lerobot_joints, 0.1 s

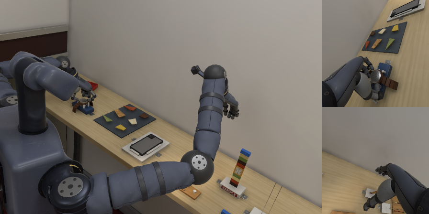R joints 105 26 -66 67 66 -94 36, 666 -171 285, 0 0 -100, 100 0 0, 96, tips 15 -12 123, 21 106 124, 4 106 125, -13 107 122, -28 104 102. L joints 85 93 -83 98 106 -59 -28, 466 488 41, -1 0 -100, -88 47 1, 28, tips 16 -17 107, 16 -76 108, 6 -44 68, -10 -42 59, -22 -40 54. Torso joints 576. Camera -199 -741 855, 61 62 -49, 76 -62 16
{"right_j1.pos": 104.6, "right_j2.pos": 26.2, "right_j3.pos": -66.0, "right_j4.pos": 67.4, "right_j5.pos": 66.3, "right_j6.pos": -94.3, "right_j7.pos": 36.1, "right_grip.pos": 100, "right_thumb_x.pos": 15.0, "right_thumb_y.pos": -12.0, "right_thumb_z.pos": 123.1, "right_index_x.pos": 21.1, "right_index_y.pos": 105.6, "right_index_z.pos": 124.2, "right_middle_x.pos": 3.9, "right_middle_y.pos": 106.3, "right_middle_z.pos": 125.3, "right_ring_x.pos": -12.5, "right_ring_y.pos": 106.7, "right_ring_z.pos": 121.6, "right_little_x.pos": -28.1, "right_little_y.pos": 104.4, "right_little_z.pos": 102.2, "left_j1.pos": 84.8, "left_j2.pos": 93.0, "left_j3.pos": -83.2, "left_j4.pos": 97.8, "left_j5.pos": 106.5, "left_j6.pos": -58.5, "left_j7.pos": -27.6, "left_grip.pos": 29, "left_thumb_x.pos": 15.9, "left_thumb_y.pos": -16.9, "left_thumb_z.pos": 106.7, "left_index_x.pos": 16.2, "left_index_y.pos": -76.4, "left_index_z.pos": 107.7, "left_middle_x.pos": 6.4, "left_middle_y.pos": -44.1, "left_middle_z.pos": 67.5, "left_ring_x.pos": -10.4, "left_ring_y.pos": -42.3, "left_ring_z.pos": 59.1, "left_little_x.pos": -22.1, "left_little_y.pos": -40.3, "left_little_z.pos": 53.5, "t1.pos": 576.3}

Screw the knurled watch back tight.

{"right_j1.pos": 104.5, "right_j2.pos": 26.2, "right_j3.pos": -66.0, "right_j4.pos": 67.4, "right_j5.pos": 66.3, "right_j6.pos": -94.3, "right_j7.pos": 36.2, "right_grip.pos": 100, "right_thumb_x.pos": 14.9, "right_thumb_y.pos": -12.0, "right_thumb_z.pos": 123.1, "right_index_x.pos": 21.1, "right_index_y.pos": 105.6, "right_index_z.pos": 124.2, "right_middle_x.pos": 3.9, "right_middle_y.pos": 106.3, "right_middle_z.pos": 125.3, "right_ring_x.pos": -12.6, "right_ring_y.pos": 106.7, "right_ring_z.pos": 121.6, "right_little_x.pos": -28.2, "right_little_y.pos": 104.3, "right_little_z.pos": 102.2, "left_j1.pos": 82.7, "left_j2.pos": 96.1, "left_j3.pos": -81.6, "left_j4.pos": 107.1, "left_j5.pos": 87.9, "left_j6.pos": -54.0, "left_j7.pos": 5.6, "left_grip.pos": 29, "left_thumb_x.pos": 16.6, "left_thumb_y.pos": -16.4, "left_thumb_z.pos": 106.7, "left_index_x.pos": 15.7, "left_index_y.pos": -75.9, "left_index_z.pos": 107.6, "left_middle_x.pos": 6.4, "left_middle_y.pos": -44.1, "left_middle_z.pos": 73.5, "left_ring_x.pos": -10.4, "left_ring_y.pos": -41.3, "left_ring_z.pos": 63.1, "left_little_x.pos": -21.1, "left_little_y.pos": -39.3, "left_little_z.pos": 56.5, "t1.pos": 576.3}
